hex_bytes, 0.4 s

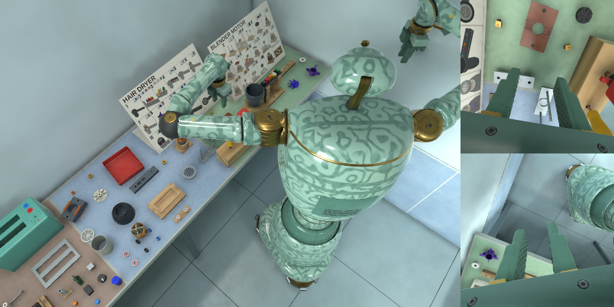R 614 867 910, 0 100 0, -2 0 -100, 25. L -85 1049 866, 0 100 0, 75 0 -66, 41. Base. Camera 2029, -3 86 50, 100 4 0

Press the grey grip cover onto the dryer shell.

7FE8047FE800800800C5926C73584D800800800A06800800800
